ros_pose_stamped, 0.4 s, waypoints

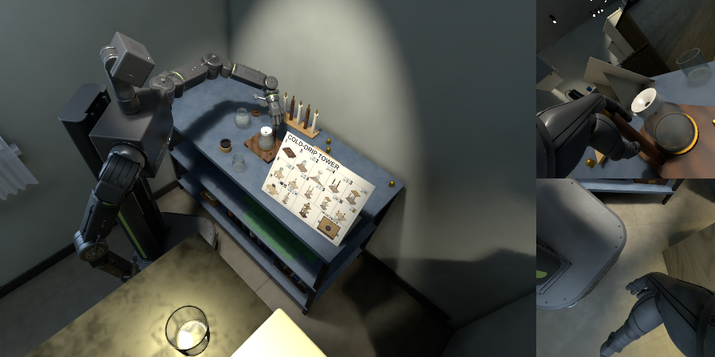R -49 -299 438, -62 9 -78, 78 0 -62, 81, tips 13 -10 103, 18 89 104, 3 90 105, -11 90 102, -24 88 86. L 514 387 893, 12 -29 -95, -35 88 -31, 32, tips 13 -17 105, 20 -62 105, 6 -62 105, -9 -34 55, -18 -33 50. Base. Camera 558 -795 1952, -3 63 -78, 99 10 4
right_pose: {position: {x: -0.0494, y: -0.2989, z: 0.4385}, orientation: {x: -0.678, y: -0.656, z: 0.204, w: 0.260}}
right_gripper: {position: 0.0806}
right_thumb: {thumb_x: 0.0126, thumb_y: -0.0104, thumb_z: 0.1033}
right_index: {index_x: 0.0177, index_y: 0.0890, index_z: 0.1043}
right_middle: {middle_x: 0.0033, middle_y: 0.0897, middle_z: 0.1053}
right_ring: {ring_x: -0.0105, ring_y: 0.0899, ring_z: 0.1022}
right_little: {little_x: -0.0237, little_y: 0.0879, little_z: 0.0857}
left_pose: {position: {x: 0.5144, y: 0.3874, z: 0.8928}, orientation: {x: -0.186, y: 0.969, z: -0.156, w: 0.034}}
left_gripper: {position: 0.0323}
left_thumb: {thumb_x: 0.0126, thumb_y: -0.0167, thumb_z: 0.1045}
left_index: {index_x: 0.0199, index_y: -0.0616, index_z: 0.1055}
left_middle: {middle_x: 0.0056, middle_y: -0.0616, middle_z: 0.1051}
left_ring: {ring_x: -0.0086, ring_y: -0.0341, ring_z: 0.0554}
left_little: {little_x: -0.0181, little_y: -0.0327, little_z: 0.0499}
base: {forward: 0.0000, left: 0.0000, turn_left: 0.000}

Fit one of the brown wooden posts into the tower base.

right_pose: {position: {x: -0.0484, y: -0.2982, z: 0.4395}, orientation: {x: -0.678, y: -0.656, z: 0.205, w: 0.260}}
right_thumb: {thumb_x: 0.0125, thumb_y: -0.0103, thumb_z: 0.1033}
right_ring: {ring_x: -0.0106, ring_y: 0.0899, ring_z: 0.1022}
left_pose: {position: {x: 0.5150, y: 0.3886, z: 0.9319}, orientation: {x: -0.186, y: 0.970, z: -0.153, w: 0.031}}
left_gripper: {position: 0.0321}
left_thumb: {thumb_x: 0.0128, thumb_y: -0.0165, thumb_z: 0.1045}
left_index: {index_x: 0.0199, index_y: -0.0616, index_z: 0.1045}
left_ring: {ring_x: -0.0087, ring_y: -0.0341, ring_z: 0.0554}
left_little: {little_x: -0.0179, little_y: -0.0327, little_z: 0.0500}
